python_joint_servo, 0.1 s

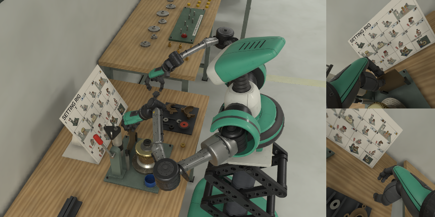R joints 105 68 -92 126 60 -72 64, 505 -201 152, 0 0 -100, 100 -1 0, 41, tips 15 19 124, 24 75 125, 7 75 125, -10 40 66, -22 39 60. L joints 86 48 -74 123 41 -87 75, 531 113 149, 12 -1 -99, -99 -8 -12, 0, tips 13 -36 125, 24 -51 126, 5 -52 125, -10 -43 56, -22 -42 51. Torso joints 183. Base. Camera 87 1183 1321, 19 -71 -67, -96 -27 1
right.servo_j([1.841, 1.182, -1.605, 2.206, 1.040, -1.262, 1.121])
right.gripper.move(0.041)
right.move_thumb(0.015, 0.019, 0.124)
right.move_index(0.024, 0.075, 0.125)
right.move_middle(0.007, 0.075, 0.125)
right.move_ring(-0.010, 0.040, 0.066)
right.move_little(-0.022, 0.039, 0.060)
left.servo_j([1.496, 0.846, -1.297, 2.141, 0.712, -1.514, 1.314])
left.gripper.move(0.000)
left.move_thumb(0.013, -0.036, 0.125)
left.move_index(0.024, -0.051, 0.126)
left.move_middle(0.005, -0.052, 0.125)
left.move_ring(-0.010, -0.043, 0.056)
left.move_little(-0.022, -0.042, 0.051)
torso.move(0.183)
base.move(0.000, 0.000, 0.000)

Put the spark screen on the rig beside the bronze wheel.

right.servo_j([1.842, 1.182, -1.605, 2.207, 1.041, -1.263, 1.121])
right.move_thumb(0.014, 0.019, 0.125)
right.move_index(0.024, 0.076, 0.125)
right.move_little(-0.021, 0.039, 0.059)
left.servo_j([1.495, 0.846, -1.298, 2.142, 0.711, -1.514, 1.315])
left.gripper.move(0.002)
left.move_thumb(0.013, -0.035, 0.125)
left.move_index(0.025, -0.057, 0.127)
left.move_middle(0.005, -0.055, 0.125)
